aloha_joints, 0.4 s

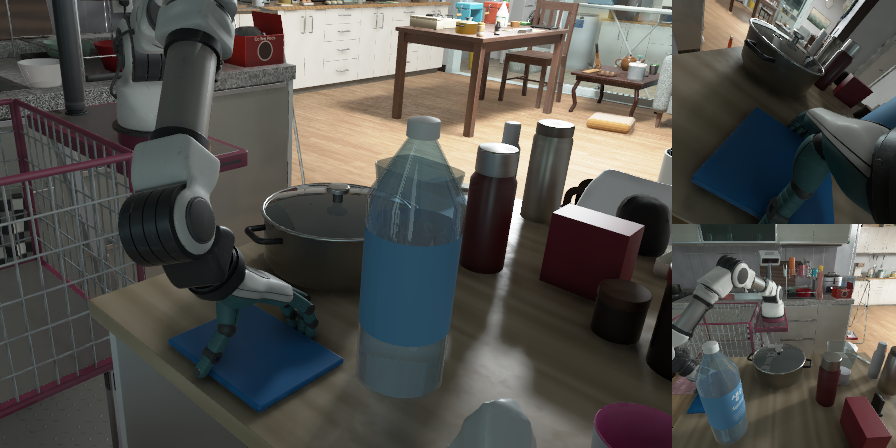R joints 110 63 -19 74 50 78 -148, 41 -675 5, 2 1 -100, 100 0 2, 96, tips 15 -30 112, 21 117 118, 4 120 118, -13 117 115. Camera -367 -1180 452, 68 62 -39, 69 -72 4
[1.912, 1.098, -0.340, 1.288, 0.869, 1.366, -2.581, 1.00, 0.015, -0.030, 0.112, 0.021, 0.117, 0.118, 0.004, 0.120, 0.118, -0.013, 0.117, 0.115]

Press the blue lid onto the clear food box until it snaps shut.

[1.910, 1.096, -0.341, 1.290, 0.866, 1.364, -2.578, 1.00, 0.015, -0.026, 0.115, 0.021, 0.111, 0.120, 0.004, 0.115, 0.120, -0.013, 0.116, 0.116]
